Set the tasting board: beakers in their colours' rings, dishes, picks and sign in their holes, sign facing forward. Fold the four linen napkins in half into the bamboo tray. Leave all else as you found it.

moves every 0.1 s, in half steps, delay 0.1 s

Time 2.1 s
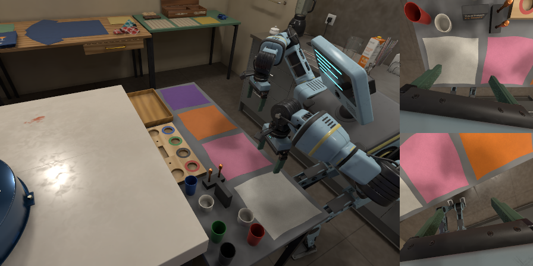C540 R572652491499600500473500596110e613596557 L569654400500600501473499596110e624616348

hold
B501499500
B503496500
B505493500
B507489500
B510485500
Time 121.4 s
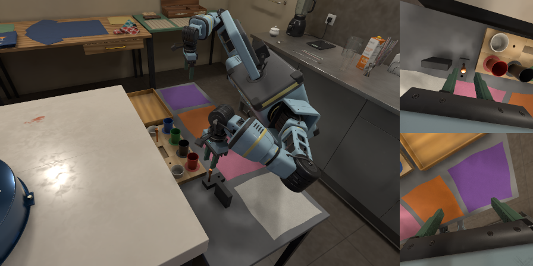C540 R490652559499600499473500596110e532596624 L517670405490599495452500588037e587641375

L501520497
L500510500
hold
hold
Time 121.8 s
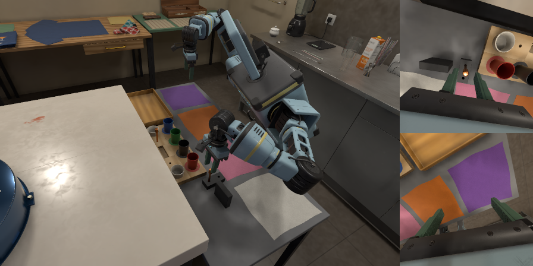C540 R490652559499600499473500596110e532596624 L518674405491599495452500588037e589643374

hold
hold
L500510500502502499497
L500522500502502499496
L500534500
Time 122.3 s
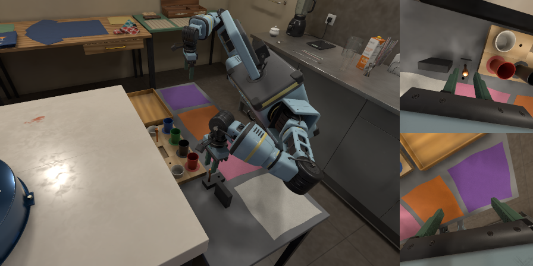C540 R490652559499600499473500596110e532596624 L518675405491599496452500588033e589643374

L500540500
L500542500
L500538500500500500497
L500528500
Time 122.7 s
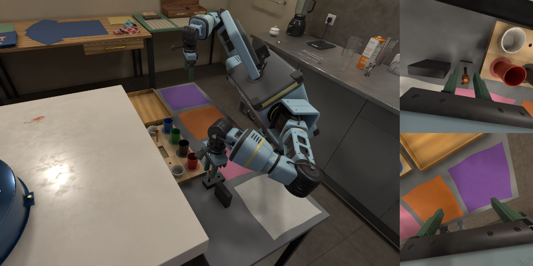C540 R490652559499600499473500596110e532596624 L518684405491599495452500588030e590646373

L500520500
L500510500
hold
L500500500
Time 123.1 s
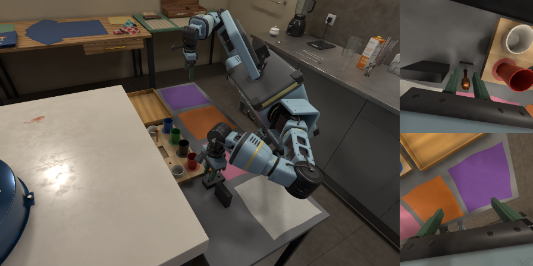C540 R490652559499600499473500596110e532596624 L518688405491599495452500588030e591648373

hold
L500500500500500500494
hold
L500500500500500500494
hold
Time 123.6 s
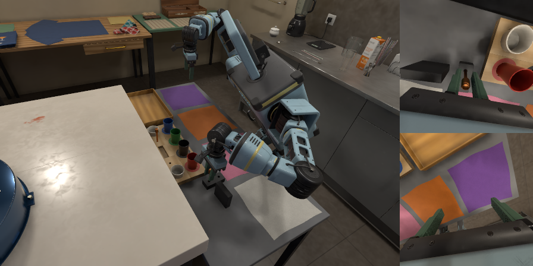C540 R490652559499600499473500596110e532596624 L518688405491599495452500588019e591648373

L500500500500500500494
hold
L500500500500500500494
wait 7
L500492500
L500482500
